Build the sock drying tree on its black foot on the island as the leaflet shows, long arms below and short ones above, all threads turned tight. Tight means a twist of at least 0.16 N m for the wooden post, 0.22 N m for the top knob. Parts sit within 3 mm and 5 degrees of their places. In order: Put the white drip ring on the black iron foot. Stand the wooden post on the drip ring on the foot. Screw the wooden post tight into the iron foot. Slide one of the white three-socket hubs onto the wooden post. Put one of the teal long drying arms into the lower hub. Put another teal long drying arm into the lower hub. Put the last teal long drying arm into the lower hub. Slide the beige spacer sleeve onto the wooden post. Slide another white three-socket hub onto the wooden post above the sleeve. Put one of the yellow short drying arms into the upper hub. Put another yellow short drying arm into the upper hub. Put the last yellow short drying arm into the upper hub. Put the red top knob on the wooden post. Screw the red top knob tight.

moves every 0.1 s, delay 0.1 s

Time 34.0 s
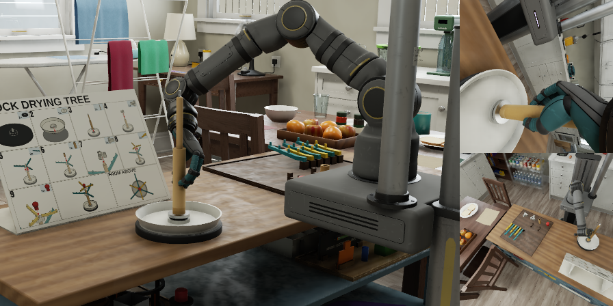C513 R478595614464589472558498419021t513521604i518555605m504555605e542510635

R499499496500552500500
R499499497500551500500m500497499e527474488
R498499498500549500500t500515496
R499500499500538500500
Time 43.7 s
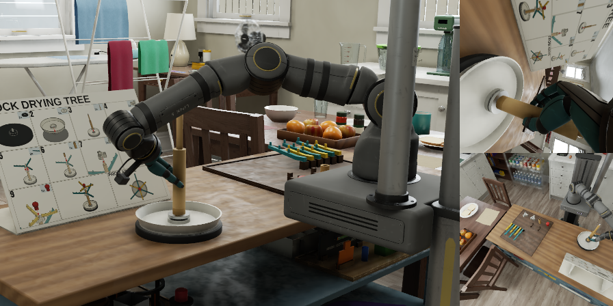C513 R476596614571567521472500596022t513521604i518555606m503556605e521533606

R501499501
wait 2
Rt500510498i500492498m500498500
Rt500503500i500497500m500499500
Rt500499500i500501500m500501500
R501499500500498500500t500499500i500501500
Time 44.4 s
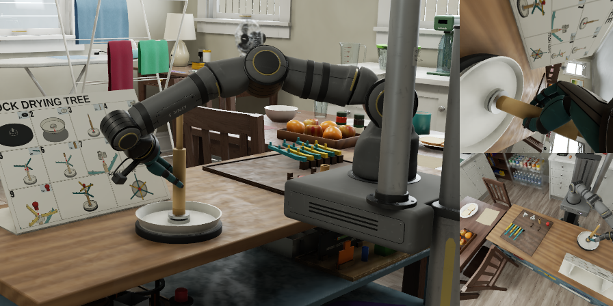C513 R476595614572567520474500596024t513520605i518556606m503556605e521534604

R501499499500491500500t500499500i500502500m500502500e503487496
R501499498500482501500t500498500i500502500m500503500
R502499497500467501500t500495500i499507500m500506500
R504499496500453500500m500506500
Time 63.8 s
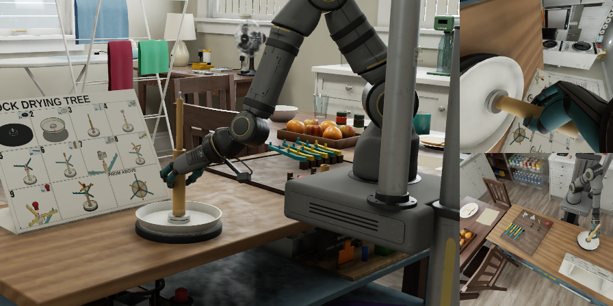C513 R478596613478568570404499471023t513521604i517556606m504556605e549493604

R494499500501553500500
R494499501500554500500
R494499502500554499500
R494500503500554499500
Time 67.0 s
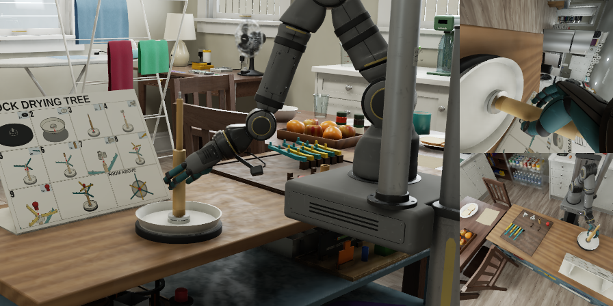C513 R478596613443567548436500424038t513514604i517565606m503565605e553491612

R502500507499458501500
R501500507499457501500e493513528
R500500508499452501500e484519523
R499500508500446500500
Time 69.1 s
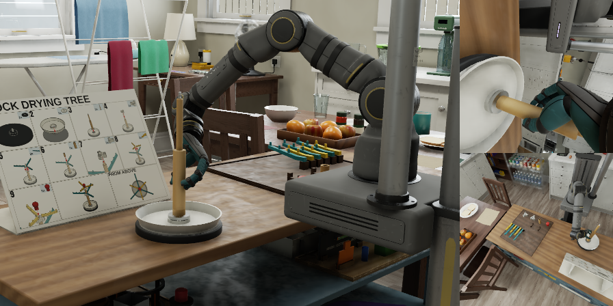C513 R478596615452567444576500435025t513520605i517557605m503557605e536515631

R502499499500522500500t502522493i500483495m500495497
R502499498499531500500t503530488i499478492m500491496
R502499497499536500500
R502499497500536500500i499478492m501490497
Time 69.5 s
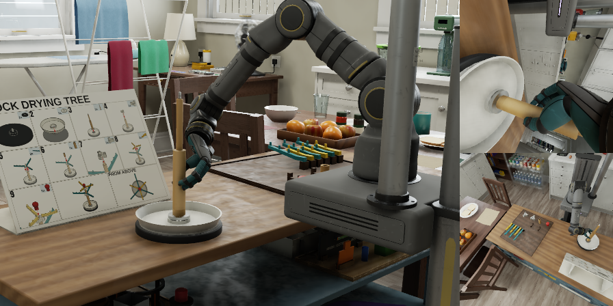C513 R478596615437567461552499415021t513522604i517556605m503556605e541508631

R502499497500530500500
R501499498500521500500m501490496
R501499500500511500500
hold
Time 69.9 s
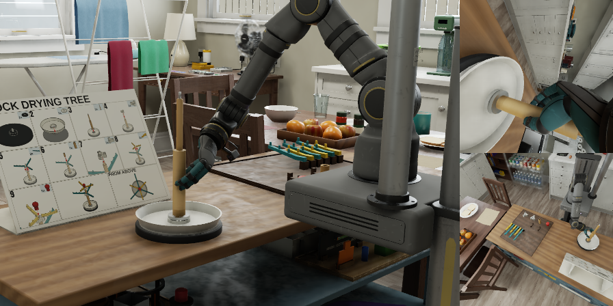C513 R479596614427567485519499402021t513522604i518555606m504556605e548500629

hold
hold
R501500500500505500500
R501499500500510500500
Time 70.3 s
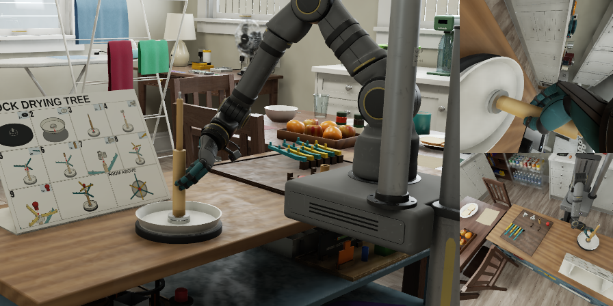C513 R479596614427567487517500402021t513522604i518556606m504556605e549499628

R500499498500519500500
R500499498500526501500
R500499497500530501500
R499499497500531500500
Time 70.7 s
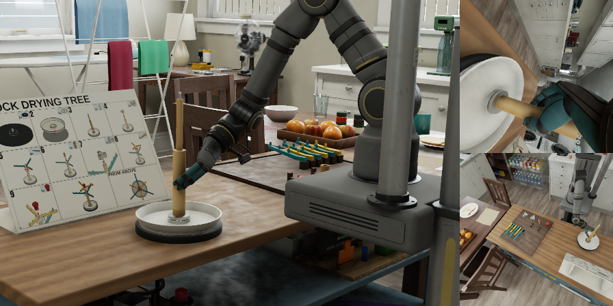C513 R479596614426566506491499400021t513522604i518555606m504556605e552496626

R499499497500532500500
R499499498500531500500t504529488
R500499499500525500500
R500499500500518499500
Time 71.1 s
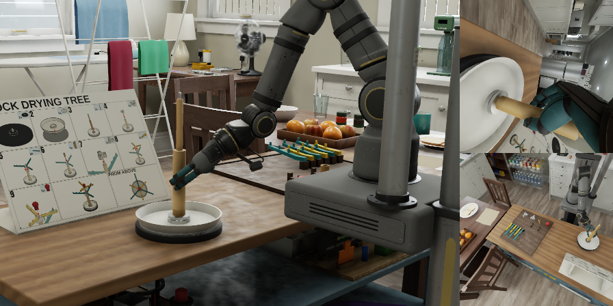C513 R478596613434567534454499411021t511521604i518554605m504555605e554493621

R501499501500511500500t506531488
hold
R500499503500502500500
hold
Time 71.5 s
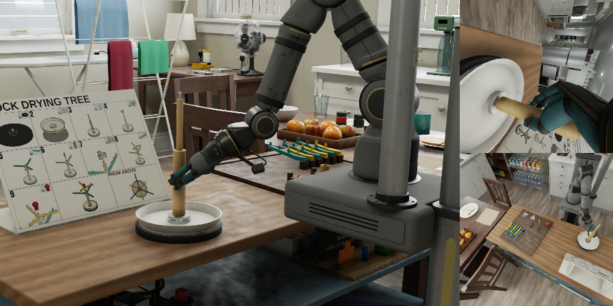C513 R479596613439567542443499418021t511522604i518554605m504556605e554491617

hold
R499499502500506500500t507530487i499480492
R498499501500512501500
R497499500500521501500
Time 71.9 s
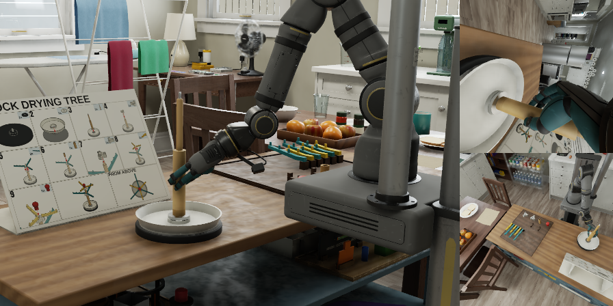C513 R479596613441567544440500420020t512522604i521553605m504556605e554491616

R497500500500529500500
R496500500500534500500
R496500501500535500500
R496501502500529500500
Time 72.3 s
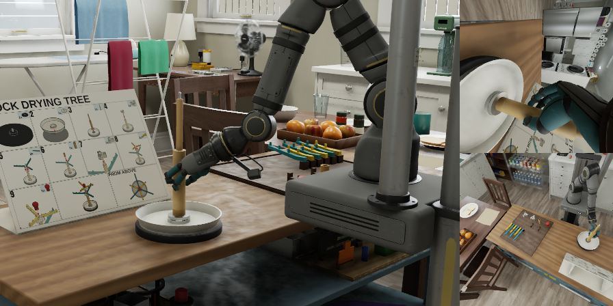C513 R478596612459567562416499446018t514522604i522550604m504556605e551491609

R497501504500521500500t505529488i495485494m500490496
R498500506500512500500
Rt501523490m500489495
hold
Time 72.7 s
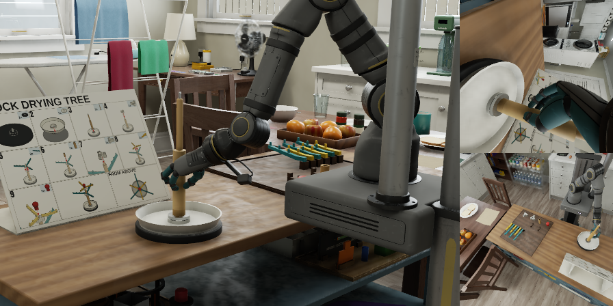C513 R479596611476568570406500467012t518528603i520550605m504556605e549493603

hold
Rt499516494i497488495m500491497
R499500508500500501500t500506498i499496498m500497499
Rt500499500i500501500m500501500
R499500508501499501500m500501500
R499500508501493500500t499498500i500502500m500501500
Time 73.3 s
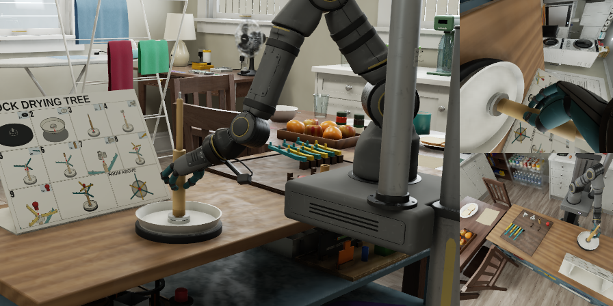C513 R479596611475568569406500467014t518527603i520551604m504557605e549493603

R500500508500485500500t499497500i500502500m500502500
R501500508500474501500t497493501i500507500m500505500
R502500507500465501500t494488501i500512500m500510500e510497530
R503501506500460500500t492488501i497512500m499507500
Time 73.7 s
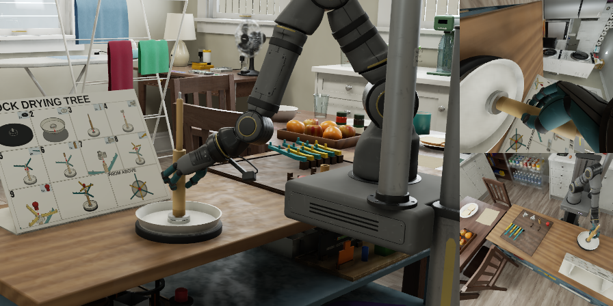C513 R478596613463567565413500451023t519522603i521556605m504561605e551492606

R504501505499458500500i497507500m499502500
R504500505499458500500t498498500i498501500m499498500
R504500505499457500500t500502500i499498500
R503500506500457500500
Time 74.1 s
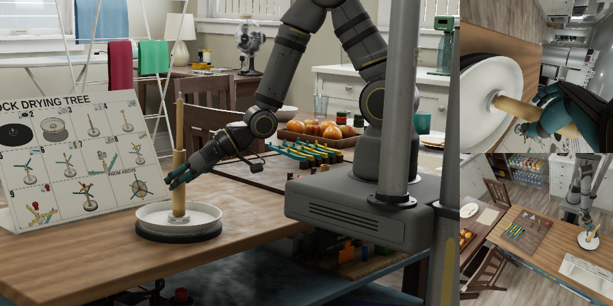C513 R478596613435566538449499414042t512512604i518566605m503566605e554492619

R502501507500453500500
R502501508500449499500
R504503509501454498500
R504503508501466498500
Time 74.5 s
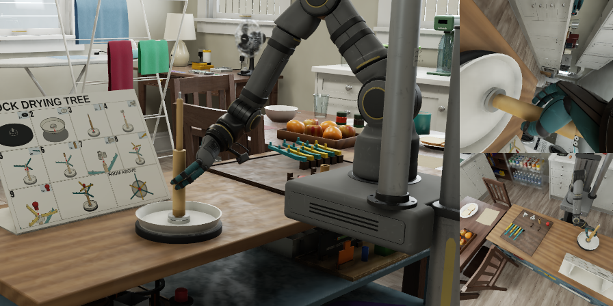C513 R478595613424565495506499400038t512514604i518565605m503565605e552498630

R503502505500480498500
R501501502500491499500
hold
hold
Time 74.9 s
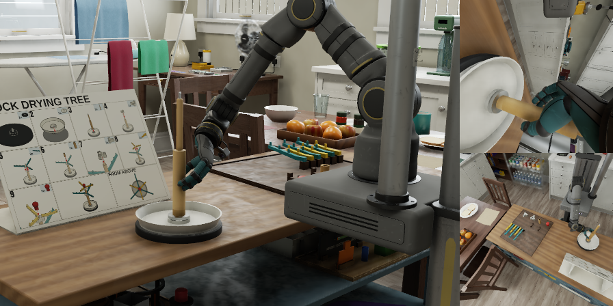C513 R479596615431567472537500407038t512514604i518565605m503565605e547503632

hold
R501500501500501500500t500504500i500496500m500496500
hold
Rt500504500i500496500m500496500
Rt500504500i500496500m500496500
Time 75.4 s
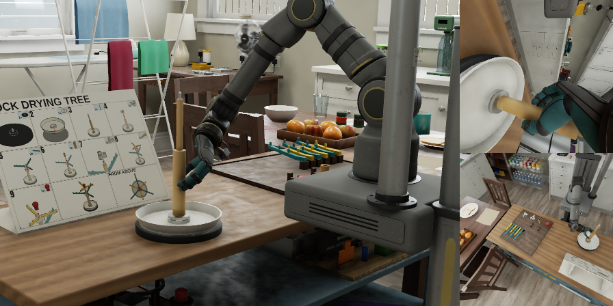C513 R479596615431567472537500407032t513517604i518561605m503561605e547503633

Ri500496500m500496500
R500499500500501500500t500503500i500496500m500496500
R500499500500504500500t500503500i500496500m500496500
R500499500500508500500t500499500i500501500m501500500
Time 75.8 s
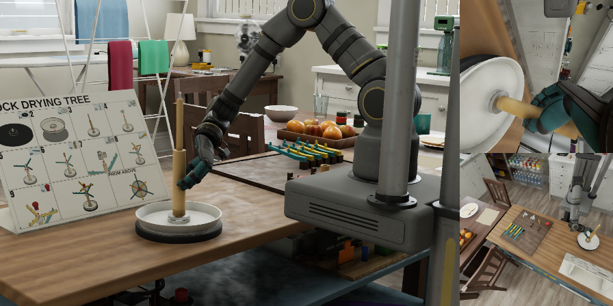C513 R479596614431567473536500407025t513520604i518558605m503558605e547503632

R500499499500515500500t501511497i500494498m500498499
R501499498500521500500t502522493i499486496m500493498
R501499497500525500500t503529489i499481493m500490496
R501499497500526500500i499482494
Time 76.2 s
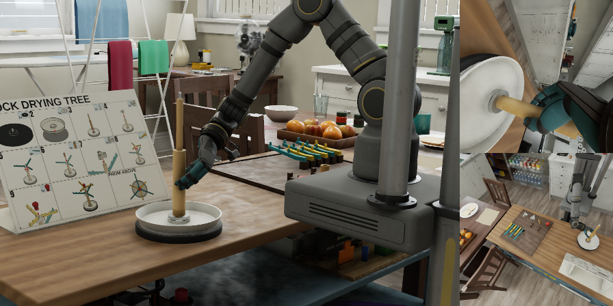C513 R479596614427567488516500401022t512522604i518556605m503557605e550500631

R501499498500521500500t505529489i499482494m501490497
R501499500500515500500t506530488
R499499501500508500500i499484495
hold
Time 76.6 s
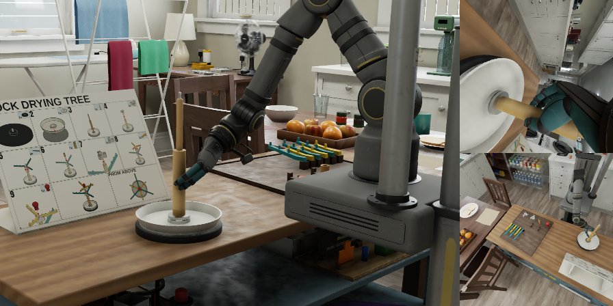C513 R479596614426567506492500400021t511522604i518554604m504556605e554496629

hold
R499500502
hold
R499500502500502501500
R499500501500506501500t507530487m500490496
R498500500500512500500
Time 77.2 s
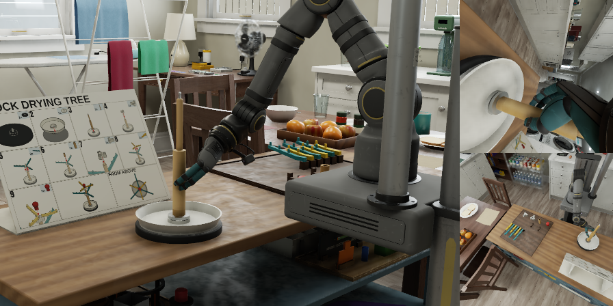C513 R479596614426567508489499401021t511522604i519554605m504556605e554495628

R497499499500521500500
R496500498500528500500
R495500498500533500500
R494500499500533500500t505528488m500488495
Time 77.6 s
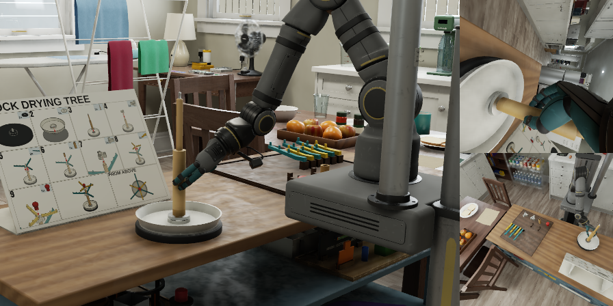C513 R480596613431567527462499407018t514524604i519552604m504557605e555493625

R494500501501528500500
R494500503501520501500t501524490
R495500505500511501500
R495500506500505501500t499523490m499491497
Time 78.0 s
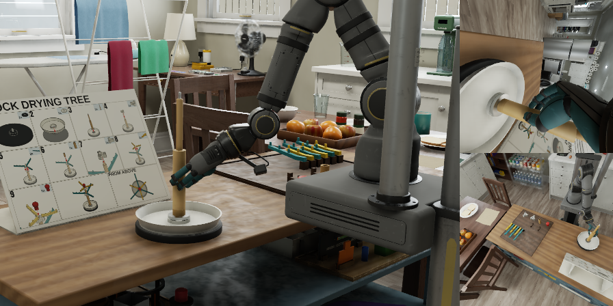C513 R480596612444567548435500424012t517528603i519550604m504556604e554491617

hold
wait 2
Rt499519492i498490496m500493498
R494499507499501501500t497505498i499501500m500501500
Rt496488501i500514501m500510501
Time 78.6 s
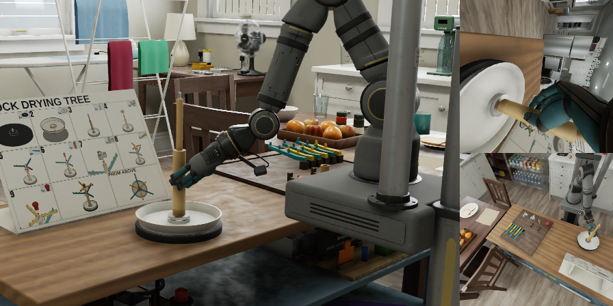C513 R480596612445568549434501425012t516528603i518550604m503556604e554491616

R495498507t496482501i500518501m500511501
R500496501t495480502i499517501m500511501
R509492492i499509500m500505500
R515487486501500501500t500496500i500502500m500502500
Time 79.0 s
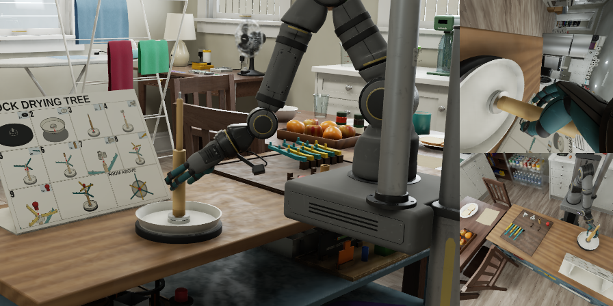C513 R480596613445568549433500426045t513511605i518569605m503568605e554491616

R518485484t500501500
R514489487
R507494494t500501500
R502498499
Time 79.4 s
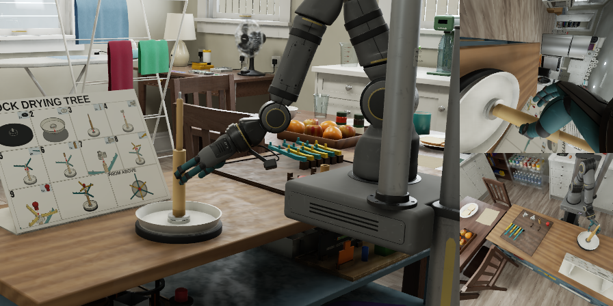C513 R485591607444567550433500426047t512510605i518569605m503569605e561487611

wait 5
R500500502
hold
hold
hold
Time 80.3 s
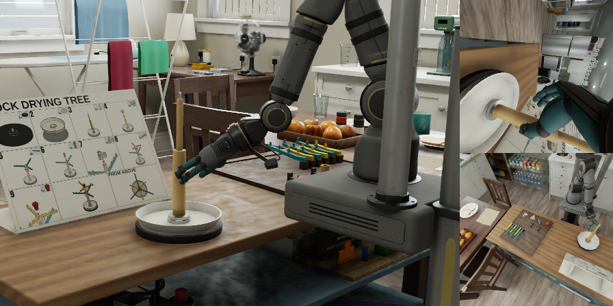C513 R485591607445567550433500426047t512510605i518569605m503569605e561487610

hold
B500493500
B501480501
B501467501
B501456501
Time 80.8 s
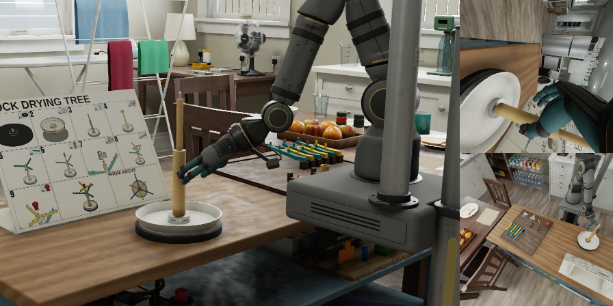C513 R487591609445567550433500426047t512510605i518569605m503569605e564487613

B501447501
B502441501
B502438502
B502440502
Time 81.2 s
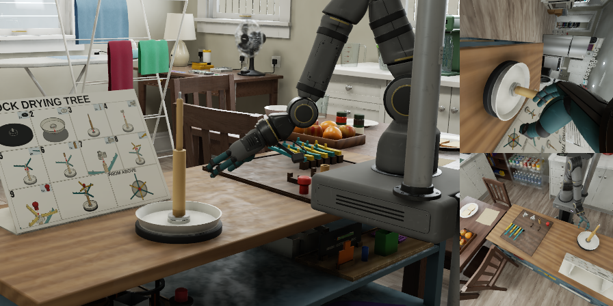C513 R503591626444567550433500425047t512510605i518569605m503569605e579487629

B502445501
B501453501
B501464501
B501477501
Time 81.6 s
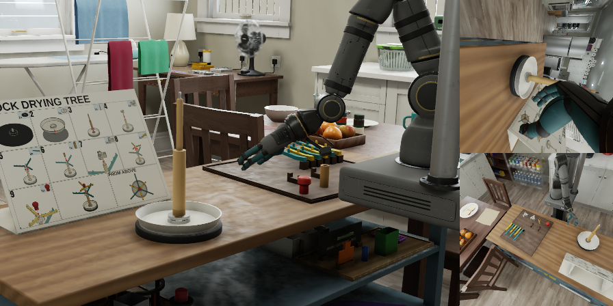C513 R519591643444567549434500425047t512510605i518569605m503569605e595487646

B500490501
hold
hold
hold
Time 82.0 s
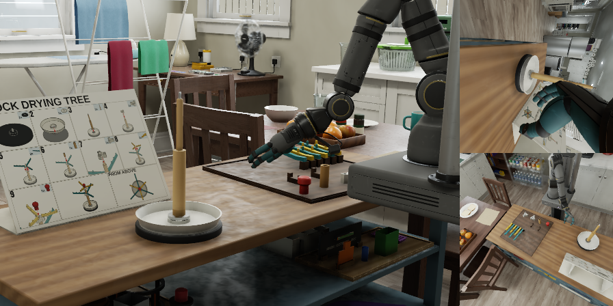C513 R523591647444567549434500425047t512510605i518569605m503569605e599487651

hold
R500501504504498496500t500497500i500503500m500503500
R500502508508495490500t500494500i500506500m500506500
R500503513513492484500
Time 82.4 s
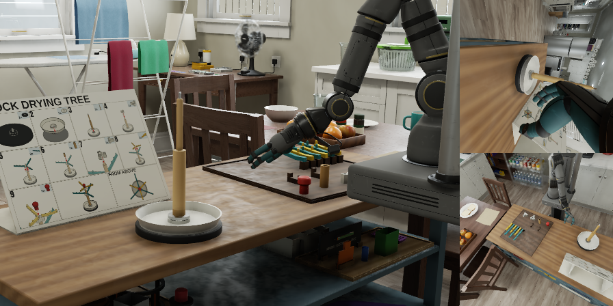C513 R523591647445567550435502424048t512509605i518570605m503570605e599487650

R502503518516490480500
R506504523517487477500
R511504528516486475500
R515502531513486477500
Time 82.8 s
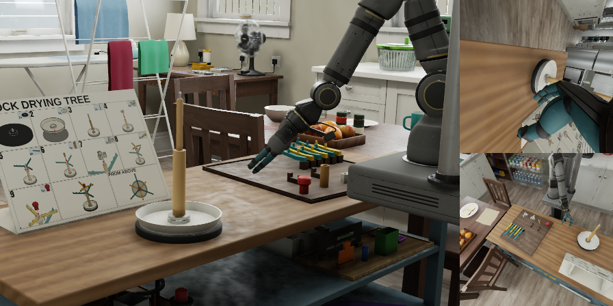C513 R524593653454569556449531420058t512504605i518575605m503575605e602486650

R517501531511487479500e507502523
R520499532508486480500e507502523
R526500534507483477500e507502520
R533499538506481475500
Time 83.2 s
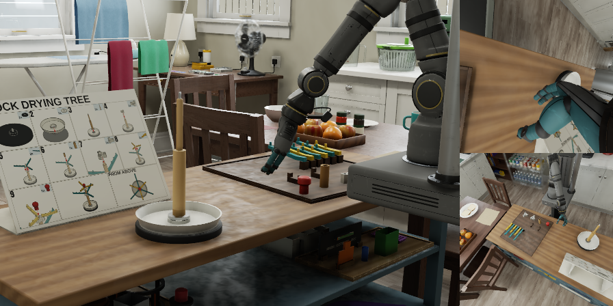C513 R531593664463571560476555420058t512504605i518575605m503575605e604486657

R539499540506479474500
R543499540505478474500
R547500540505478474500
R549501539505478475500
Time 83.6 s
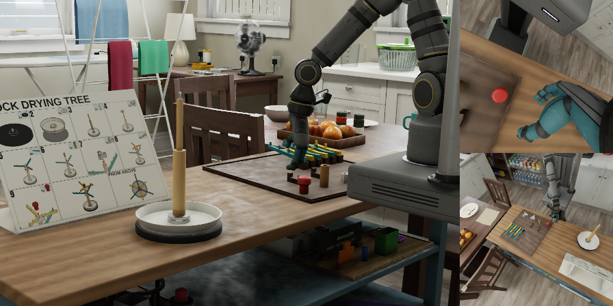C513 R544593679471577557517562424058t512504605i518575605m503575605e607487663

R552502539505477475500
R553504539506477475500
R555506540507477475500
R556508540507478475500
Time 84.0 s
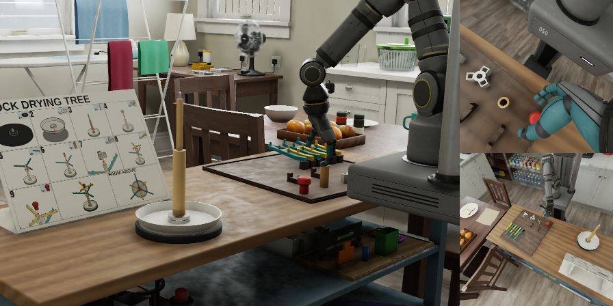C513 R563594693480582554557555439058t512504605i518575605m503575605e609487666

R556510542508479475500
R556512543509480475500
R554515545509481476500
R553516545509482476500
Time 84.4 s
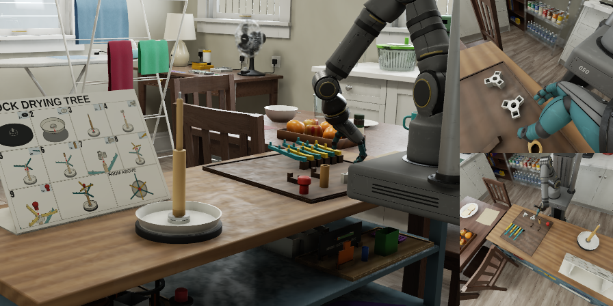C513 R585598709490581558586536464058t512504605i518575605m503575605e608489670

R550517545509484477500
R546517542509487479500
R537515536508490483500e493523527
R528511527506492487500e495519521
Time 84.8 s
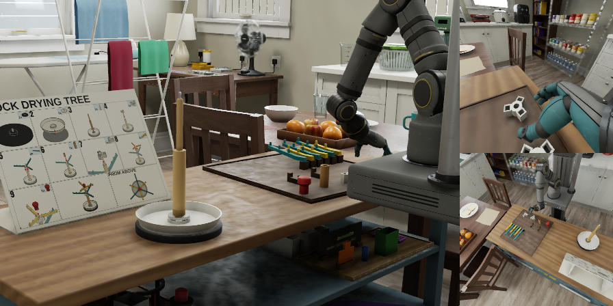C513 R604604726501576565598511486058t512504605i518575605m503575605e605496680

R515506515
hold
hold
R500500500
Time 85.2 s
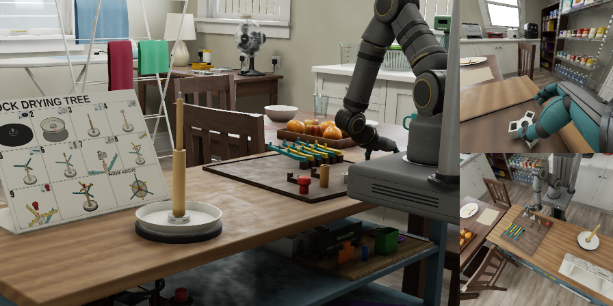C513 R611606733505572569600500493058t512504605i518575605m503575605e604501686

hold
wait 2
R500505502
R499510504
R499516506
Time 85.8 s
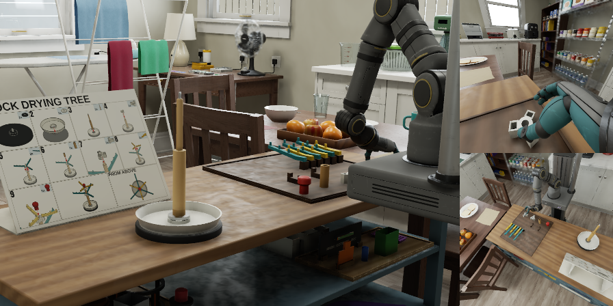C513 R611608734504572569600500493058t512504605i518575605m503575605e603501686

R499518507501501500500
R500517506
R500514504
R500509502
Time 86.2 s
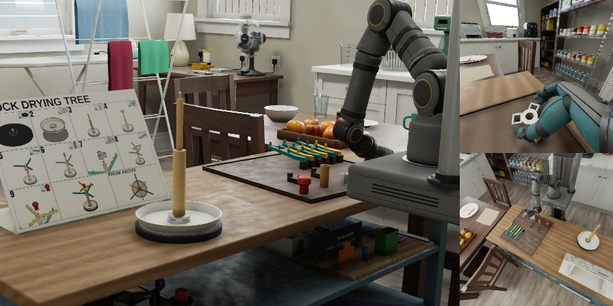C513 R611614736505572570600500492058t512504605i518575605m503575605e601507690

hold
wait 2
Rt500503500i500496500m500497500
Rt500505500i500494500m500495500
Ri500494500m500495500
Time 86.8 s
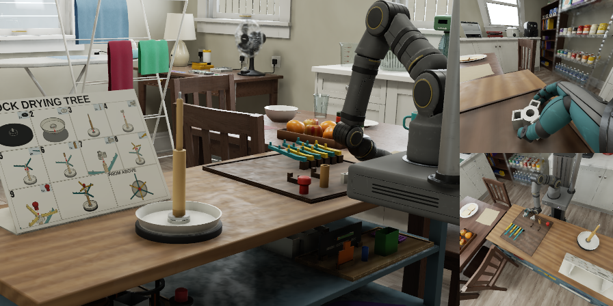C513 R611616736505572570600500493057t512505605i518574605m503574605e600509692

Rt500504500i500495500m500495500
Rt500504500i500495500m500495500
Rt500504500i500495500m500495500
Rt500504500i500495500m500495500
